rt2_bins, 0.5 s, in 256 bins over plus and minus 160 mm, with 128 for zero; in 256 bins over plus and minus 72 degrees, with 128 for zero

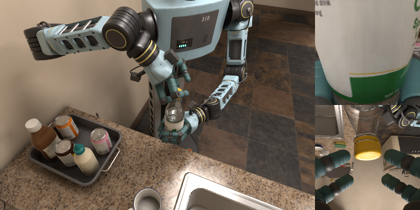R 395 -191 1266, 33 58 -75, -84 54 6, 37, tips 19 -27 111, 19 26 111, -19 26 111, -19 -26 111. L 393 -248 1088, 17 -99 1, -98 -17 -5, 6, tips 19 10 131, 19 -13 129, -19 -11 129, -19 10 128. Camera 696 -393 1608, -62 25 -74, 38 93 0

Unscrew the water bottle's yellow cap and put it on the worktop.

0 127 131 129 150 110 137 170 128 128 128 128 128 128 128 128 128 128 128 128 128 128 128 128 128 128 255 128 128 128 128 128 128 128 128 128 128 128 128
